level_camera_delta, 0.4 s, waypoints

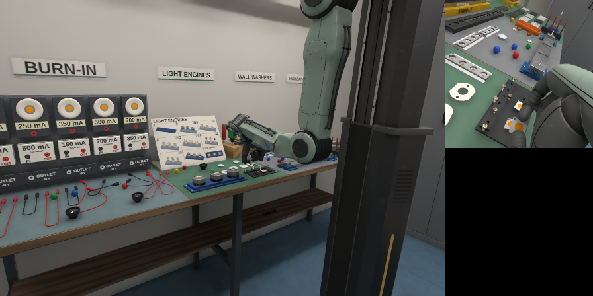R 144 363 1165, -10 97 23, 81 -5 58, 6, tips 22 38 128, 24 74 131, 8 54 79, -13 50 70. Base. Camera 1233, 0 24 97, 100 -2 0

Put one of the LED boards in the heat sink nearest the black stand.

R428510460512504509494t501502499i501498499m500500500r500499500 B500500500
